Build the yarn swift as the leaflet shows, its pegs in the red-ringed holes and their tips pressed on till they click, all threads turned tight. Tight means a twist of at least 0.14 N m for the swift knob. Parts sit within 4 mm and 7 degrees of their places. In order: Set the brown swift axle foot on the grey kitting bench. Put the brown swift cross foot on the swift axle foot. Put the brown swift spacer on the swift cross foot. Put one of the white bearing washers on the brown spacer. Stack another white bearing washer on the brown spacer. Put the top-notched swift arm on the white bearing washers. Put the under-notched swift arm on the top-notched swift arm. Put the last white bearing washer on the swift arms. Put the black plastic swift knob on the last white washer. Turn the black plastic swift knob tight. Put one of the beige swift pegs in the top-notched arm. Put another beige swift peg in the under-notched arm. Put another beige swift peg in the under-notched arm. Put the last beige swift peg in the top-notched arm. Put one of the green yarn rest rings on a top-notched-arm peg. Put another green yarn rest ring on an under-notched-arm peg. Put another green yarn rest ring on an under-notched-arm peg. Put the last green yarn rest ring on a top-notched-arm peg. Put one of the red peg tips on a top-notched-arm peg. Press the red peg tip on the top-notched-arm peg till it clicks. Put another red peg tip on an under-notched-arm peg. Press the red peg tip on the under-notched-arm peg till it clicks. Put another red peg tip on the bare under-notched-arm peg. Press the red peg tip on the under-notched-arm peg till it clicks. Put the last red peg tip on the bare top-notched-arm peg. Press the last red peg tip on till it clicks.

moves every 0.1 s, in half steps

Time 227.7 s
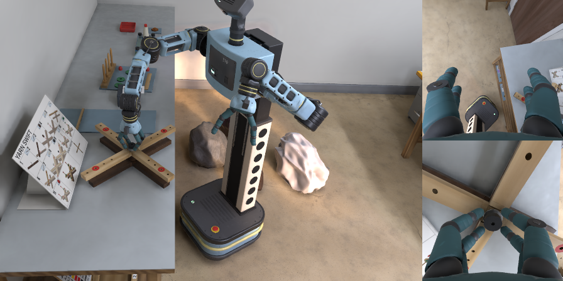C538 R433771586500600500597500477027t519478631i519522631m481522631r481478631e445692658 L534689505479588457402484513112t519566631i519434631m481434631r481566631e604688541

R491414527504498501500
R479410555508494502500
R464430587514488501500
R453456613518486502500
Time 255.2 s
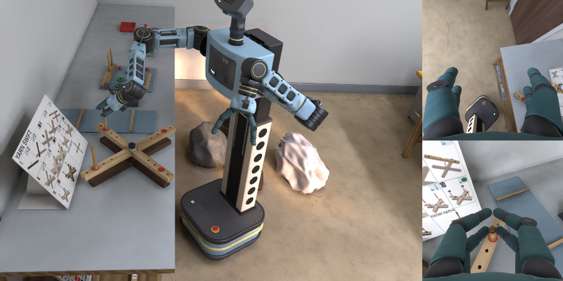C538 R395751618427565521528501596005t519489630i519510630m481514631r481486631e435692680 L534689505479588457402484513112t519566631i519434631m481434631r481566631e604688541

Rm500508500r500492500
Ri500506500m500505500r500495500
hold
hold
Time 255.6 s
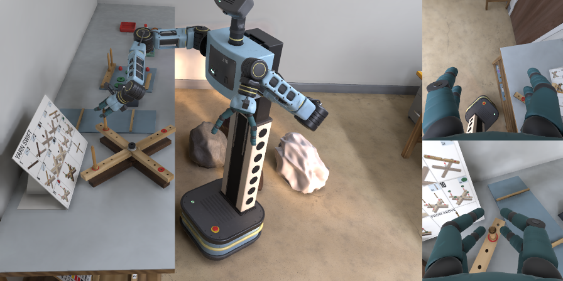C538 R395751618427565521528501596026t519479631i519521631m481521631r481479631e435692680 L534689505479588457402484513112t519566631i519434631m481434631r481566631e604688541

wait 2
R500470502
R499438504t500499500i500501500m500501500r500499500
R497408516500502500500
R495398534500506500500e498444532
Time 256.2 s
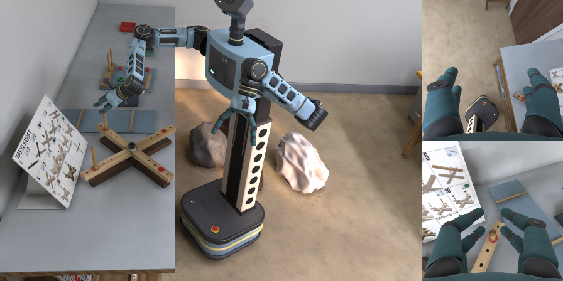C538 R395743619427565521528501596027t519478631i519522631m481522631r481478631e435688682 L534689505479588457402484513112t519566631i519434631m481434631r481566631e604688541

R488420569500512500500e494456552
R482454602500518500500
R477486628500522500500
R475504638500526500500
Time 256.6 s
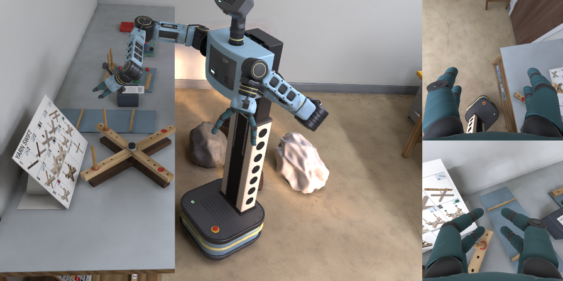C538 R393733632429565526536501593028t519478631i519522631m481522631r481478631e434683693 L534689505479588457402484513112t519566631i519434631m481434631r481566631e604688541

R474512642502526500500
R474514642502526498500
R474514642502526498500
R476514642500526500500
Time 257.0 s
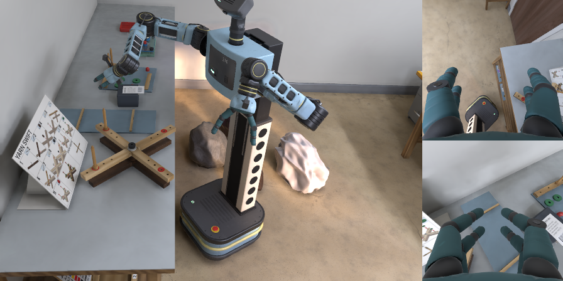C538 R388735656433565537548501587028t519478631i519522631m481522631r481478631e435684710 L534689505479588457402484513112t519566631i519434631m481434631r481566631e604688541

R476514640500526500500
R476514640502526500500
R474514640502526500500
R474514640502524500500
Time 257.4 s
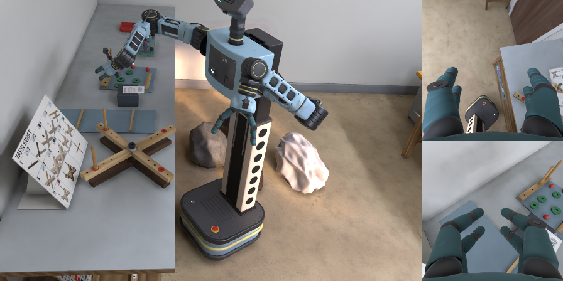C538 R384738679439565546561500580028t519478631i519522631m481522631r481478631e439687726 L534689505479588457402484513112t519566631i519434631m481434631r481566631e604688541

R474514640500524500500
R476512640500524500500
R476512640502526500500
R476512640502526500500
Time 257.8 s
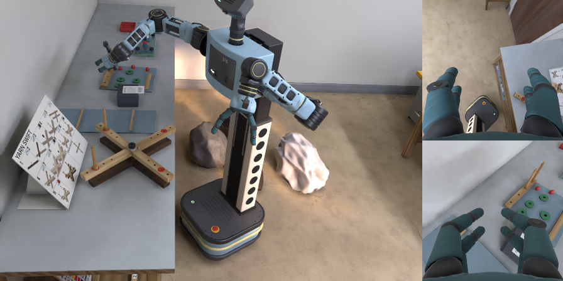C538 R380740702446565554571500570028t519478631i519522631m481522631r481478631e446690738 L534689505479588457402484513112t519566631i519434631m481434631r481566631e604688541

R477514638502526500500
R475514638500524500500
R475512638502524502500
R475512638502524502500
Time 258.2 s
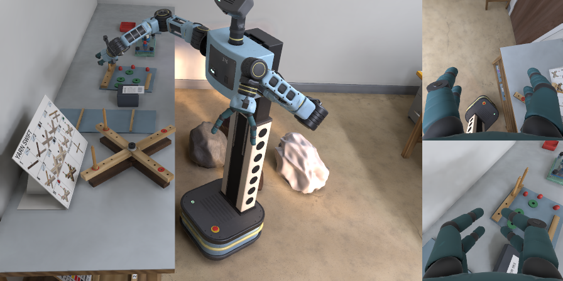C538 R376743725455565561581500559028t519478631i519522631m481522631r481478631e453692746 L534689505479588457402484513112t519566631i519434631m481434631r481566631e604688541

R477512638502524502500
R476512640500524500500
R476512640500524500500
R475512638500524500500
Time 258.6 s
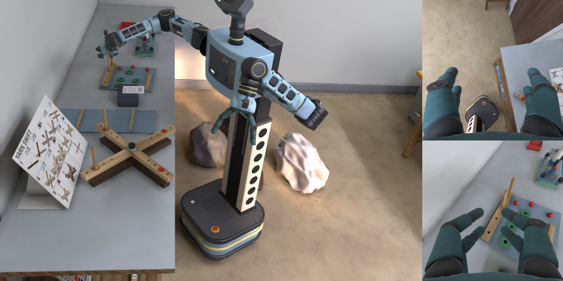C538 R372745749464565567588500547028t519478631i519522631m481522631r481478631e456693749 L534689505479588456402484513112t519566631i519434631m481434631r481566631e604688541

R475512638502524502500
R475512636502524502500
R476514634502522502500
R478520622500520502500
